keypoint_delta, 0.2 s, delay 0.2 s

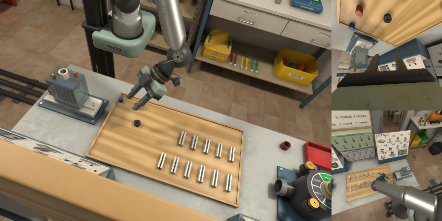R -36 601 460, -61 73 -31, 46 1 -89, 44. Base. Camera 757, 10 81 58, 99 -13 0

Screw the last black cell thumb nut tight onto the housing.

R504561516512500452541499473 B500500500
